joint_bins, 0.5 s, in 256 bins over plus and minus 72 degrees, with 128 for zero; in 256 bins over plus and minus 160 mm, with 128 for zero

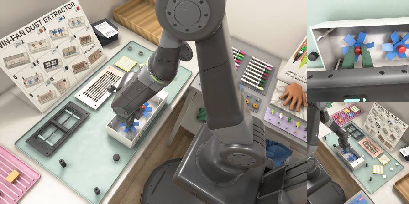R joints -15 41 113 0 25 13, 420 32 55, 0 0 -100, 3 -100 0, 15. Torso joints 470. Base. Camera 205 380 790, 21 -54 -82, -85 -51 12

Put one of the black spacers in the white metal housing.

128 124 128 128 132 128 60 128 128 128 128
